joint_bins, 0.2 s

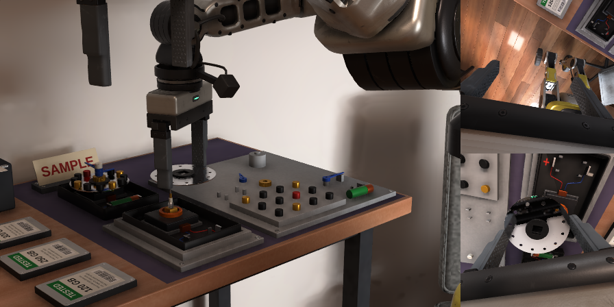R joints 90 10 -98 79 -88 82 -120, 464 7 933, 0 0 -100, -17 99 0, 94. L joints -8 122 33 125 -51 89 -134, 298 271 1141, 0 0 -100, 0 -100 0, 110. Torso joints 428. Base. Camera -190 824 1266, 55 -79 -28, -82 -57 -1

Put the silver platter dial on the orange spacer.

126 113 128 117 127 128 132 208 128 128 128 128 128 128 128 255 128 128 128 128
